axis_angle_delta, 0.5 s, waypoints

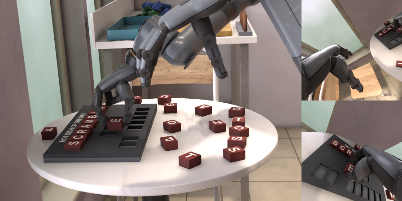R 572 -239 54, 1 -2 -100, 98 -20 1, 31, tips 16 22 124, 26 69 125, 6 70 124, -13 41 59. L 427 100 235, 0 0 -100, -100 0 0, 96, tips 17 13 122, 29 -106 123, 6 -107 125, -18 -107 121. Base. Camera 468 872 419, 2 -96 -28, -100 0 -6

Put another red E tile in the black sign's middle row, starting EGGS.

right position: 2.0 0.0 -0.6; rotation: 0.03 -0.05 1.00 5.8; gripper: 1.6; thumb: 0.1 1.4 -0.3; index: -0.1 -0.9 -0.2; middle: 0.0 -0.6 -0.2; ring: 0.0 0.1 -0.2
left position: 0.0 0.0 0.0
base: 0.0 0.0 0.0
